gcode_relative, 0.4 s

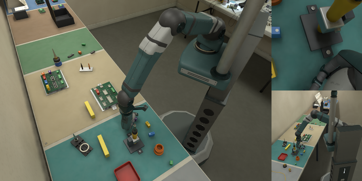R 235 468 6, 3 -60 -80, -4 80 -60, 20, tips 20 3 124, 20 36 109, 5 40 64. Base. Camera -47 902 849, 35 -57 -75, -85 -53 1

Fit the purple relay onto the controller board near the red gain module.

G91 G1 X-0.3 Y0.7 Z10.3 A0.0 B0.0 C0.0 S22.3
M100 (thumb) -5.3 15.2 -0.2
M100 (index) -5.0 31.9 16.6
M100 (middle) 0.9 3.2 9.6
